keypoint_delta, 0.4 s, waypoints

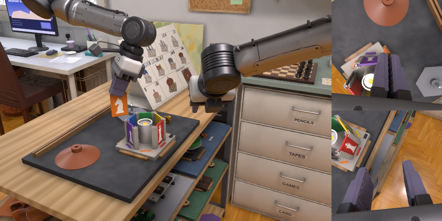R 92 305 673, -6 74 67, 100 0 9, 44. L -143 311 782, -40 90 -14, -34 0 94, 3. Base. Camera 513, -1 43 90, 100 2 0

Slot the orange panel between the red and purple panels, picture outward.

R500500500 L575505445502501528488501534 B500500500
